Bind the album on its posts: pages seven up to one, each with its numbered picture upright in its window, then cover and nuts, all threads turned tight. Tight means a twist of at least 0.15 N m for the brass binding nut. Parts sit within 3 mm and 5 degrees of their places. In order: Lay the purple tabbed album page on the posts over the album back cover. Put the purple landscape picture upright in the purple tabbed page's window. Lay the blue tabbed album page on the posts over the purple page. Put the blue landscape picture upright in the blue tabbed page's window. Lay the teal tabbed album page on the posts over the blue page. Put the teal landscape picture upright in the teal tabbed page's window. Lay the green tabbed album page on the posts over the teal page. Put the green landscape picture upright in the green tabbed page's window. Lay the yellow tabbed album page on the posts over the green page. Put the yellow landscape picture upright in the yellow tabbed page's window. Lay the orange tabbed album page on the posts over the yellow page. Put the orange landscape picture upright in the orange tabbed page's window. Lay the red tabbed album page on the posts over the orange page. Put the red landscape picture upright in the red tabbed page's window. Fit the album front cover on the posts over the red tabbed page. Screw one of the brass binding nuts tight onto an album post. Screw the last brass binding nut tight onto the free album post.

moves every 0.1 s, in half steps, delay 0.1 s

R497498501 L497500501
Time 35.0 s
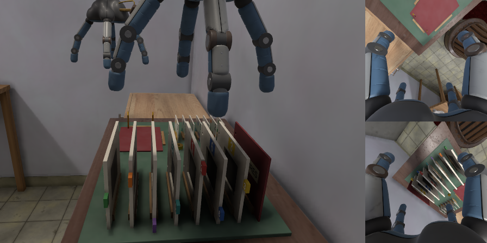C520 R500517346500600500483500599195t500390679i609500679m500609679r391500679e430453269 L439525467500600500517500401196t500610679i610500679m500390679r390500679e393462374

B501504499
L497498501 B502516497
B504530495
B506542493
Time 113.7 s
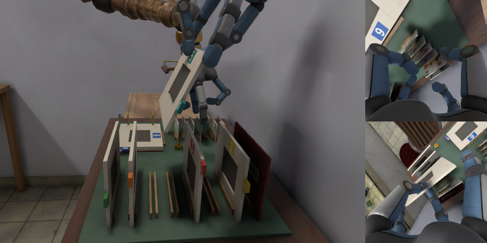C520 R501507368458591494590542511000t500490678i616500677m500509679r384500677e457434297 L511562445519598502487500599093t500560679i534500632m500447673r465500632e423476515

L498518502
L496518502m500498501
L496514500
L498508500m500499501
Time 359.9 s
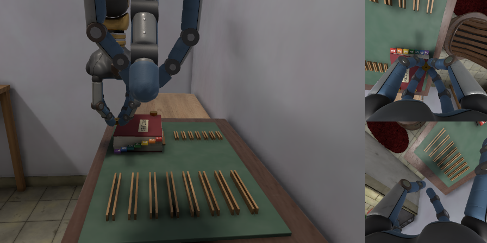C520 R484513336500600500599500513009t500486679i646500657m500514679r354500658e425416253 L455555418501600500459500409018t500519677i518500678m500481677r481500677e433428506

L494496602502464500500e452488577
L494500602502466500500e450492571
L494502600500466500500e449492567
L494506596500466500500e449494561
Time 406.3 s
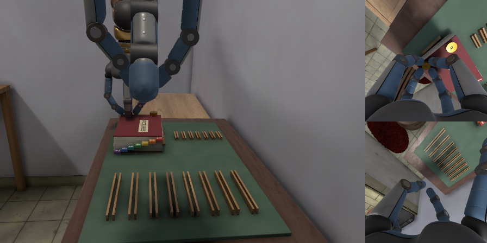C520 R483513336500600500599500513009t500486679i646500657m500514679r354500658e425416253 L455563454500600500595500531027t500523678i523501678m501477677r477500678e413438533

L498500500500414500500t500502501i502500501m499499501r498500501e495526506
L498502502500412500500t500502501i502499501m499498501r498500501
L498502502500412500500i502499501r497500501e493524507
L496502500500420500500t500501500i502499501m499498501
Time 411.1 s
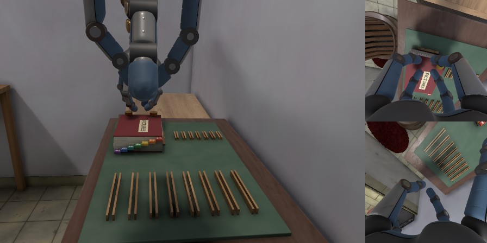C520 R484513336500600500599500513009t500486679i646500657m500514679r354500658e425416253 L468559456499600500539500592039t500529678i530499678m499471678r471501678e414442532

L548512505500488498500t500501500i500501500
L524516502
L506520503500498498500
L498514500
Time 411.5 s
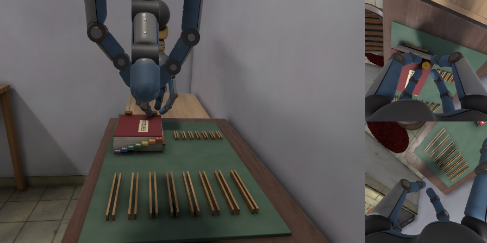C520 R484513336500600500599500513009t500486679i646500657m500514679r354500658e425416253 L475563457499600500534500594041t500530678i530500678m500470679r470500679e416446530

L498506502
hold
hold
hold
L496498500500494500500t500495500i495500500m500505500r506500500
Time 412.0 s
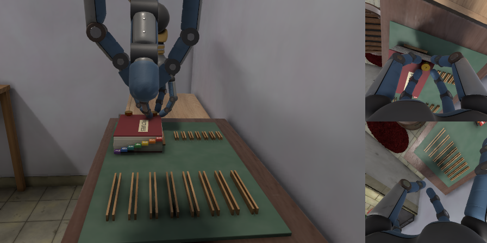C520 R484513336500600500599500513009t500486679i646500657m500514679r354500658e425416253 L475564457500600500533500594041t500530678i530500678m500470679r470500679e416446530

L496498500500488500500t500490500i490500500m500511500r511500500
L498500500500488500500t500489500i489500500m500512500r513500500
L498500500500490500500t500492500i491500500r505500499
L498502500t500497498i493500496m500508495r508500495
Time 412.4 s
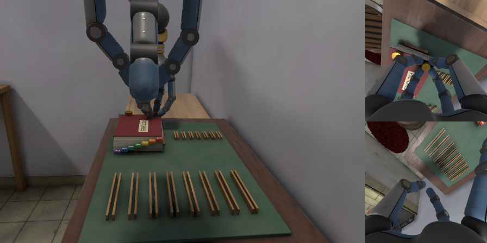C520 R483513336500600500599500513009t500486679i646500657m500514679r354500658e425416253 L475564457500600500526500596023t500520679i521500679m500478680r479500680e416447530

L498504502500500500500t500489492i482500488m500520486r521500486
L498504502500510500500t500481486i472499479m499531478r532500478
L498500502500520500500t500487491i479499486m499523485r524499485
L496498502500524500500i480499487e507496493
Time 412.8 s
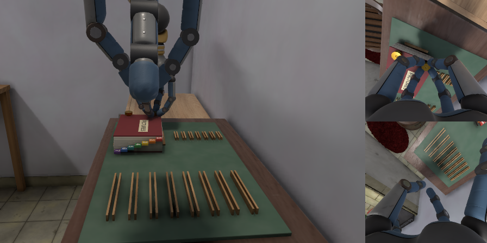C520 R484514336500600500599500513009t500486679i646500657m500514679r354500658e425416253 L475564457499600500530500595019t500518676i518501677m501480678r481502677e416447530

L496498502500524500500t500486492i477500486m499525484r526497484
L498498502500516500500t500484490i474500483m500528481r529496481
Lt500483489i473501481m501529480r530495479
Lr530495480
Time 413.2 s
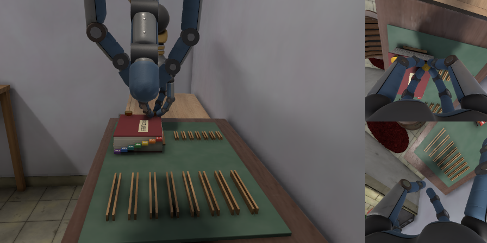C520 R484514336500600500599500513009t500486679i646500657m500514679r354500658e425416253 L475564457500600500543500590018t500518676i518499677m499481677r481503677e416446530

hold
hold
L498498502500510500500
L498498502500518500500i473503482r530494480
L496498502502514500500
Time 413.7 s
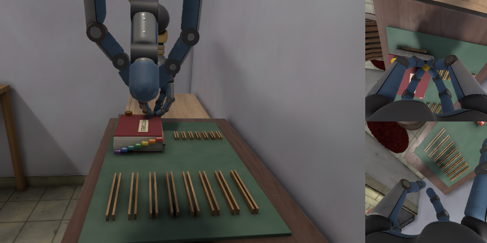C520 R484513336500600500599500513009t500486679i646500657m500514679r354500658e425416253 L475564457500600500549501587017t500517676i518498676m498481677r481503677e416447530

hold
Lt500484490i473504482m504529481r530492480
L498498502500500500500
L498498502500502500500
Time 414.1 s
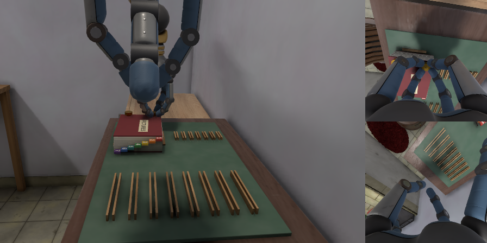C520 R484514336500600500599500513009t500486679i646500657m500514679r354500658e425416253 L475564457500600500551500586017t500517676i518498676m498481677r481502677e417446530

L498498502500510500500i473505482r530492480
L498498502500518500500
L496498502500514500500e507496493
L498498502500506500500
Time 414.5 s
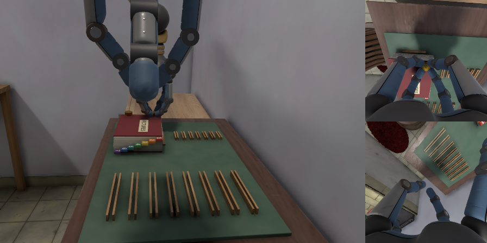C520 R484513336500600500599500513009t500486679i646500657m500514679r354500658e425416253 L475564457500600500559500581017t500517676i518498676m498481677r481500677e417446529

hold
Lt499484490i473506482m506529481
L498498502500502500500
L498498502500512500500
L498498502500520500500
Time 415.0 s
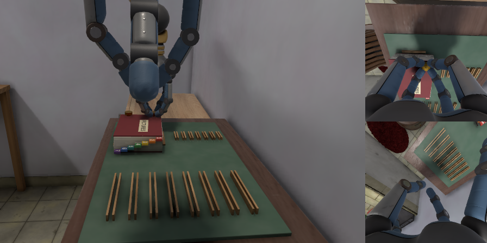C520 R484513336500600500599500513009t500486679i646500657m500514679r354500658e425416253 L475564457500600500562500579017t500517676i518499676m498481677r482500677e417445529

L496498502500514500500
L496498502500506500500
hold
Lt499484490i473507481m507528481
L498498502500504500500
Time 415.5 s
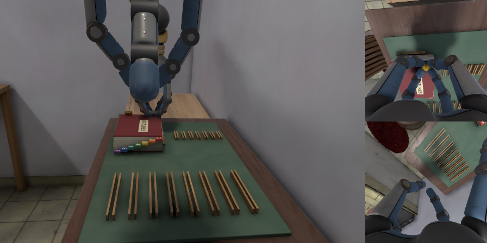C520 R484514336500600500599500513009t500486679i646500657m500514679r354500658e425416253 L475564457500600500566500575017t500518676i518499676m498481677r482500677e417445529

L498498502500512500500
L498498502500520500500
L498498502500516500500t499484490m508528481r529493480
hold
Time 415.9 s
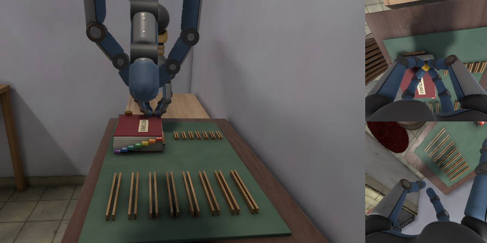C520 R484513336500600500599500513009t500486679i646500657m500514679r354500658e425416253 L475564457499600500572501569017t500518676i518498676m497481677r482501677e417445529

Lt499484490i473509481m510528481
hold
Lt499488493i479507487m507522486r523496486
L496498502500496500500t500496498i493502496m503508496r508498496
L496496502500488500500t500501500i501500500m500499500r499500500
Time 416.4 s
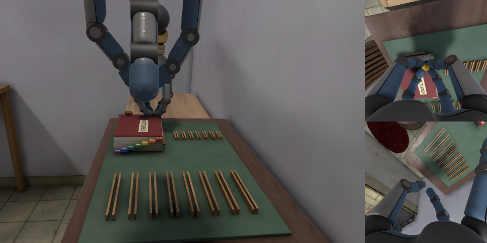C520 R484513336500600500599500513009t500486679i646500657m500514679r354500658e425416253 L475564457499600500572501570018t500518676i518498676m498481677r481502677e417445529

L498496502502482500500i501500500e507500493
L498496500502480500500t500501500i502500500m500498500r499499500
L498488500500488500500t500502499m500498499r499500499
L496478502t500507500i506500500m500494500r493500500
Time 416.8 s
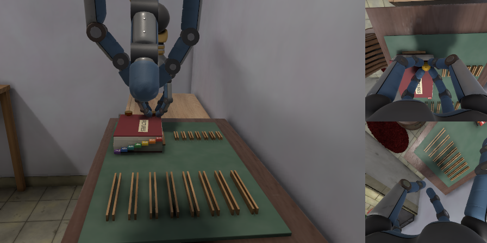C520 R484514336500600500599500513009t500486679i646500657m500514679r354500658e425416253 L475563457499600500562500578023t500520676i520498677m498478677r479501678e417445529

L485462509t500514501i513501501m501487501r486499500
L470448515t500519503i519501502m502482502r482499502e480464520
L453436525t500520502i521501502m502480501r480499501e467448531
L440430532500500500500i516501501m501485501e454446539
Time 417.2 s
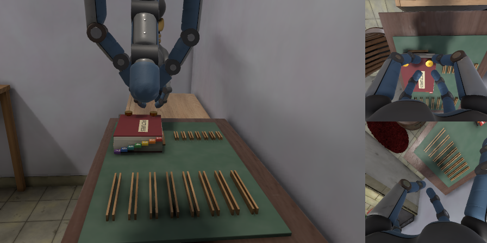C520 R484514336500600500599500513009t500486679i646500657m500514679r354500658e425416253 L469553460500600500563500578060t500540678i538499678m499461679r461501679e411436534

L434430537m501491500r491500500e445448543
L430434539t500503500e439450542
L430438539e436448540
L434444537e438452532
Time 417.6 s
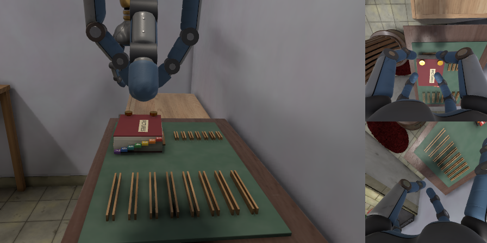C520 R483513336500600500599500513009t500486679i646500657m500514679r354500658e425416253 L454538468501600500562499578076t500548679i547500679m500452679r452500679e397424544

L447456529
L464472518
L483486508
hold
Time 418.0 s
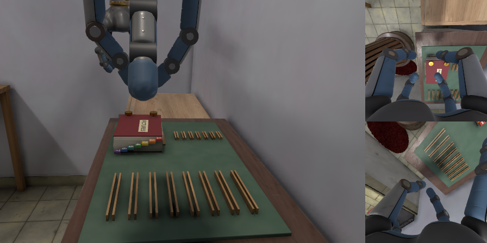C520 R483513336500600500599500513009t500486679i646500657m500514679r354500658e425416253 L446531472500600500562500578077t500548679i547500679m500452679r452500679e388418548

hold
L498500500
hold
hold
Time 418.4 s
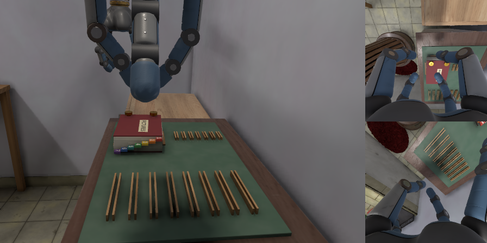C520 R484514336500600500599500513009t500486679i646500657m500514679r354500658e425416253 L446531472500600500562500578077t500548679i547500679m500452679r452500679e388418548

hold
hold
hold
hold
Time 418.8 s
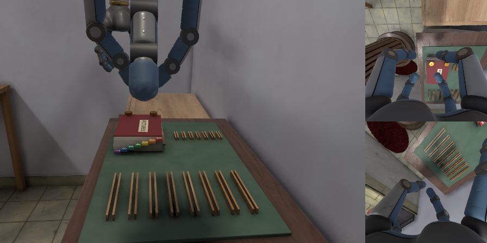C520 R484513336500600500599500513009t500486679i646500657m500514679r354500658e425416253 L446531472500600500562500578077t500548679i547500679m500452679r452500679e388418548

hold
hold
hold
hold
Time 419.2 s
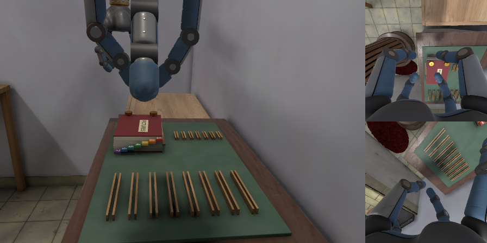C520 R483513336500600500599500513009t500486679i646500657m500514679r354500658e425416253 L446531472500600500562500578077t500548679i547500679m500452679r452500679e388418548

done
